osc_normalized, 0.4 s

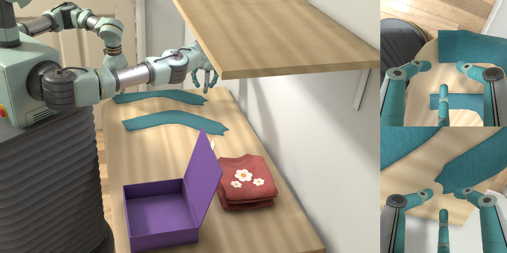R 662 -258 77, -1 4 -100, 72 69 2, 42, tips 0 -29 146, 25 15 147, -25 15 147. L 415 -17 79, 6 1 -100, 98 20 6, 50, tips 0 33 147, 29 -16 146, -29 -16 146. Base. Camera -532 -1182 890, 64 53 -56, 66 -75 4

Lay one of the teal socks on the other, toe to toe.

[-0.001, 0.003, -0.256, 0.001, 0.002, 0.017, 0.40, 0.000, 0.000, 0.000, 0.000, 0.000, 0.000, 0.000, 0.000, 0.000, -0.004, 0.000, -0.258, 0.001, 0.002, -0.012, 0.29, 0.000, 0.000, 0.000, 0.000, 0.000, 0.000, 0.000, 0.000, 0.000, 0.000, 0.000, 0.000]
